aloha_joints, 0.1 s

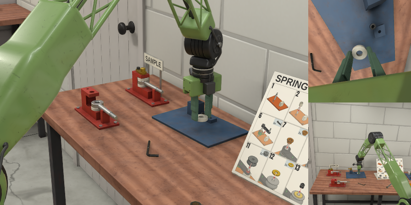R joints 11 50 95 0 35 -64, 904 -160 44, 0 0 -100, 81 -59 0, 38. Torso joints 703. Base. Camera -493 -606 666, 86 37 -36, 40 -92 0
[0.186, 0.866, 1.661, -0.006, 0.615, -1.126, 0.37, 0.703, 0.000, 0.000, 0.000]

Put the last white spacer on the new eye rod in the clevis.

[0.129, 0.845, 1.691, -0.001, 0.607, -1.073, 0.31, 0.703, 0.000, 0.000, -0.001]
